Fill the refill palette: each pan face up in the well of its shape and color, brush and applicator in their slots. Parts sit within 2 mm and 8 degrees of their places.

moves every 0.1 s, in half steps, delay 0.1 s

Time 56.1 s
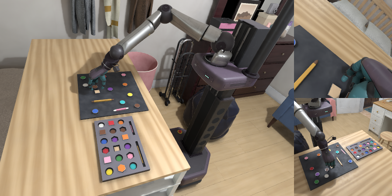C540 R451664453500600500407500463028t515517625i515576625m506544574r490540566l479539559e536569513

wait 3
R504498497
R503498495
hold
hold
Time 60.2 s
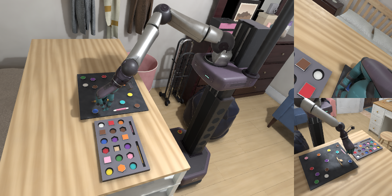C540 R470659407501599490406497466000t515540624i516553626m507544574r490540566l479539559e530565493

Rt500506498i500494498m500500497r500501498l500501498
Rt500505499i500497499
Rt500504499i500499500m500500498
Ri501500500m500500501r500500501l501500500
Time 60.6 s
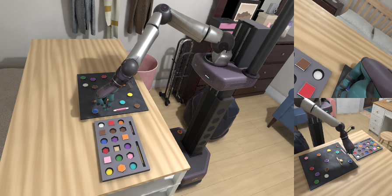C540 R470659407501599490406497466000t515539625i517550625m507544572r490541564l479540558e530565493

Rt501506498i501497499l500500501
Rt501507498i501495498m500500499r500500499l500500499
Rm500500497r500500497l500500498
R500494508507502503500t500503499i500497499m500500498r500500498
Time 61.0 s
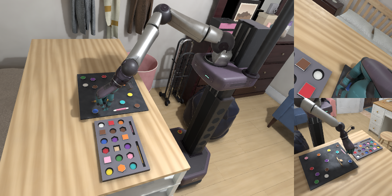C540 R470659407501599490406497466000t515541625i517552626m507544572r490541564l479540558e530565493

R493488526520502506500t500493500i499507501m500500501r500500501l500500501
R487484546533504510500t500480500i498519501m500500503
R481490565541506512500t500477500i498523500m500500504r500500502l500500502
R477502576544506514500i499517499m500500502r500500502
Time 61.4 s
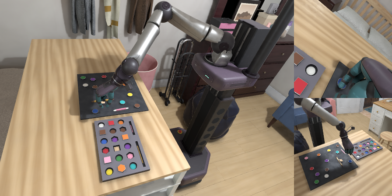C540 R468657413497600502405498468010t515529625i516565627m507544572r490541564l478540558e530561491

R475520579544506514500l500500501e497496474
R478534570544506514500
R485542548543506512500r500500501
R491534526537504511500
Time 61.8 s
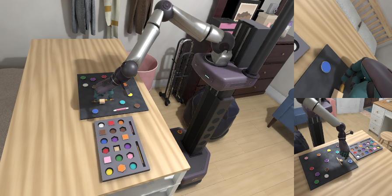C540 R464661426490596528404499470028t515517624i515577626m507544574r490540566l478540559e530559487

R498518511524502507500i500499500
hold
hold
hold
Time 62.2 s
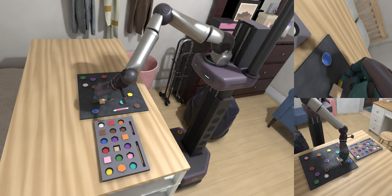C540 R463664429487591540404499472028t515517624i515576626m507544574r490540566l478540559e529561480

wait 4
R500500502
hold
hold
R502498502
hold
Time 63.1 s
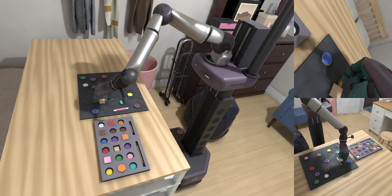C540 R463665429487590541404499472028t515517624i515576626m507544574r490540566l478540559e529561479

hold
R499508506500502498500t500505500i500494500
R498518511
R498522511500502498500t500505500i500494500
R498514509t500504500i500494500
Rt500504500i500494500
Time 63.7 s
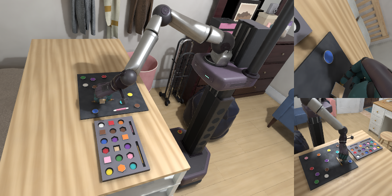C540 R462667430488591541404500472021t515521624i515571626m507544574r490540566l478540559e528563479

Rt500504500i500494500
R502500502t500505500i500494500
Rt500502499i500496499
Rt501506499i501493498m500500498r500500498l501500499
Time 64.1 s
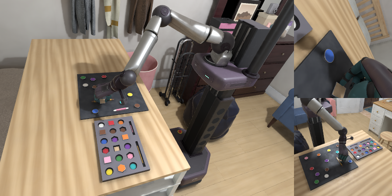C540 R462668431488591540404500473015t515525625i515565626m507544574r490540566l478540559e528563480

Rm500500497r500500497l501500497
Rt501508498i501493498m500500497
Rm500500497r500500497l500500498
Rm500500497r500500497l500500498
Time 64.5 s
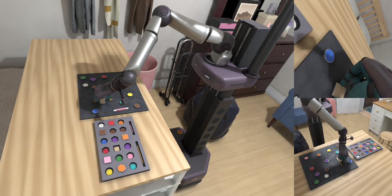C540 R462668431488591541404500473014t515525625i515564626m507544571r490540563l479540557e528563480

hold
R502494502t500508499i501492498m500500497r500501498l500501498
R502484502i501491498m500500497r500501498
R506472491496500499500l500501498
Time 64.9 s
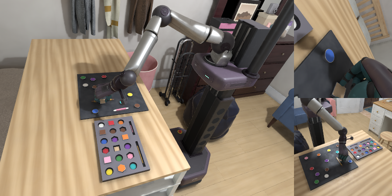C540 R462668431488591541404500473014t515525624i515564626m507544568r490541560l479540554e528563480

R516464466487500497500m500500498r499501498
R526464439478500494500t501509498e503488504
R538468415474498495500i501492498e501494494
R543474401474498495500e499502484
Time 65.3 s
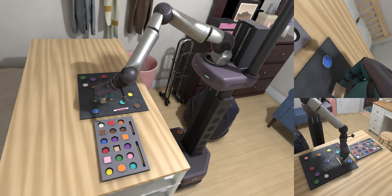C540 R464663426490593535404500473014t515525625i515563626m507544565r490542558l478541553e529560480

R545480393474498495500e497506474
R547484390474498493500e496512470
R547490390472498493500e495514466
R547494390472498493500e495520464
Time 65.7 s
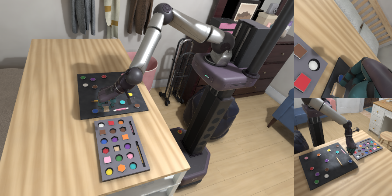C540 R471660407493598520404499472014t515525624i515564626m507544565r490542558l478541552e529561477

R547496390473498495500e494524462
R547498390473498495500e494530460
R547502390474498495500e495532456
R547506392474498493500e496534452
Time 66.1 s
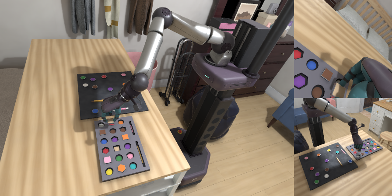C540 R480659387496600504404497471014t515525624i515564626m507544565r490542558l478541552e528564470

R547512392472498493500e496544452
R542516404473498495500
R532518426473498495500
R521514453477498497500
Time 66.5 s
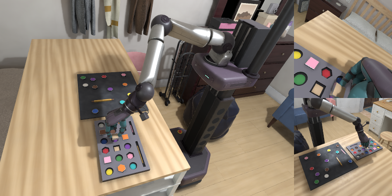C540 R487661368500599489405496470014t515525624i515564626m507544565r490542558l478541552e527571463

R512508479
hold
hold
R502498502
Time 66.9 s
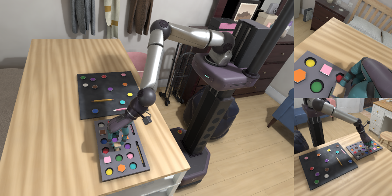C540 R490663361501598479405495470014t515525624i515564626m507544565r490542558l478541552e527574461

hold
R500500502
R498506502
R496516503500502500500
R498520500
R500518502
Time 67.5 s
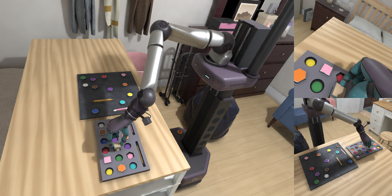C540 R490664361501598479405495470014t515525624i515564626m507544565r490542558l478541552e527575461

R501512504
R502506508
R502502508
R504500509
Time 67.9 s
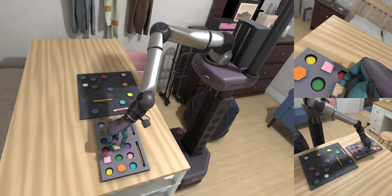C540 R490667361501598479404495471014t515525624i515564626m507544565r490542558l478541552e527577460

hold
hold
hold
hold
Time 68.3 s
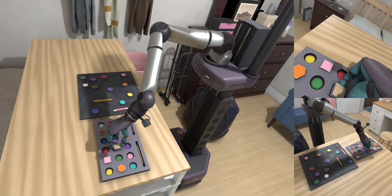C540 R490667362501598479404495471014t515525624i515564626m507544565r490542558l478541552e527577461

hold
Re502488491
Re507466476
Re515440456
Re523428442
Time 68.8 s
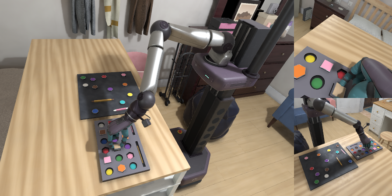C540 R490667362501598479404495471014t515526624i515564626m507544565r490542558l478541552e527575460

Re528428439
Re533434434
Re537440433
Re541446432
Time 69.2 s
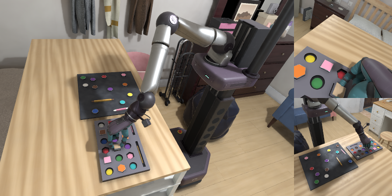C540 R490667362501598479405495471014t515526624i515564626m507544565r490542558l478541552e532562450

Re543454432
Re545460432
Rt500504499i501495498e542470438
Rt500501500i500499500e533480452
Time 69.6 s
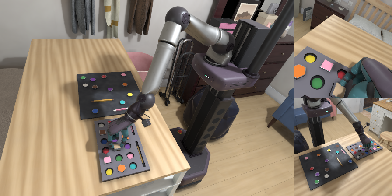C540 R490667362501598479405495471014t515526624i515564626m507544565r490542558l478541552e539553438

R500498502502500502500t500498500i500502500
R500496502t500496500i500504500
R500492502t500490500i500511499m500500502r500499502l500499501
R500482502t500486500i500513499m500499505r500500503l501498503
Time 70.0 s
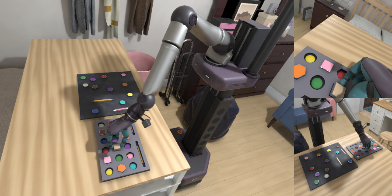C540 R490667362501598480405495471017t515524624i515567626m507544565r490542558l478541552e543551432

R497476515502498500500t500494500i500508500m499500506r500500504l501498503
R484472542504496501500t500501500i500502500m499500506r500500504l501498503
R471474575506492501500t500503500r500500502l500500502
R456476605506490501500m500500503r500500502l500500502
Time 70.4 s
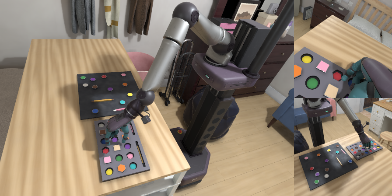C540 R488664365501598481405495469030t515516624i515578625m506544572r490541563l479538556e545547433

R449482621506490501500r500500502
R447486629506490501500l500500502
R447488629504490501500
R447492629506490501500r500499501
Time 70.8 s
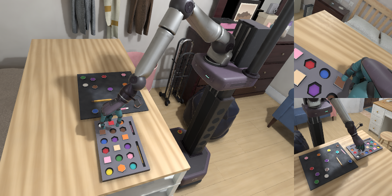C540 R479661386501599485407496463030t515516624i515578625m506544574r490541565l478539559e541542445

R447494629506490501500
R445494630506490501500
R445496630507490503500
R445498630507490503500
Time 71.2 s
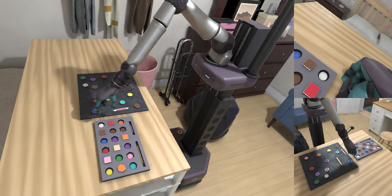C540 R469660408501599489409497458030t515516624i515578625m506544574r490540566l478539559e538541460

R447500629506488501500
R447502629506488501500e490516561
R447504629506490501500e489522555
R446506627506490501500e488528551
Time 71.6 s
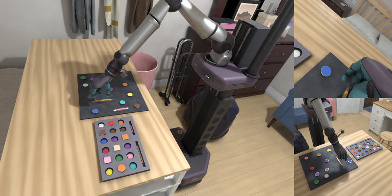C540 R460660430501600493413498451030t515516624i515578625m506544574r490540566l478539559e536543473

R444508628507490503500e488532549
R446512627507490503500
R451514618507490503500
R462516594506490501500
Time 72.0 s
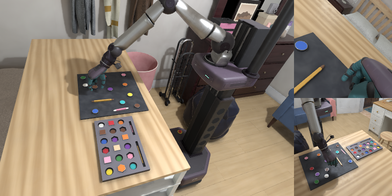C540 R451662449501600497415499447030t515516624i515578625m506544574r490540566l478539559e534548482

R474514564504492501500
R488508533
hold
hold
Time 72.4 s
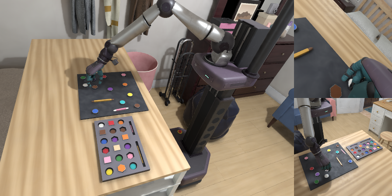C540 R445664463500600499418500442030t515516624i515578625m506544574r490540566l478539559e532554487

hold
R502514498t500505500i500495500
R501526496500498500500
R501528496i500495500
R500518498t500504500i500495500
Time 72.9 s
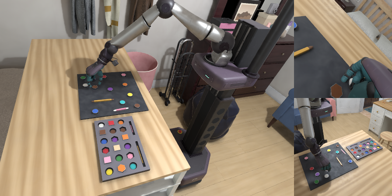C540 R445666463500600500418500442024t515520624i515574625m506544574r490540566l478539559e531556487

R502508500t500504500i500495500
Rt500504500i500495500
Rt500504500i500495500
Rt500504500i500495500
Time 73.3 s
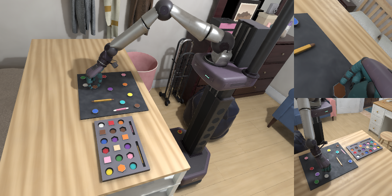C540 R445669462500600500419500442017t515524624i515569625m506544574r490540566l478539559e531558487

Rt500501500i500498500
Rt500505498i501494498m500500498r500500499l501501499
Rm500500497r500500497l501501497
Rt500507499i500493499m500500497
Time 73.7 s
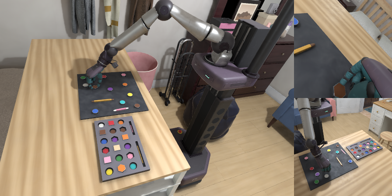C540 R445669462500600499419500442015t515525624i515566625m506544573r490540565l479539558e531558487

R502490500t501509499i501493499m500500497r500500497l500500498
R502476500m500500497r500500497l500500498
R510466488500502500500i501492498m500500497l500500498
R526462466498506500500m500500497r500500497l501501498
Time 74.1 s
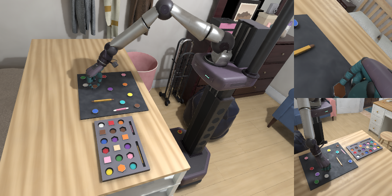C540 R445667462500600499419500442014t515526624i516566626m506544569r490540561l479540555e531557487

R542464438494508499500m500500497r500501498l500501498
R557470417494510499500m500500497r500501498
R566476403493510497500
R571480396493512497500
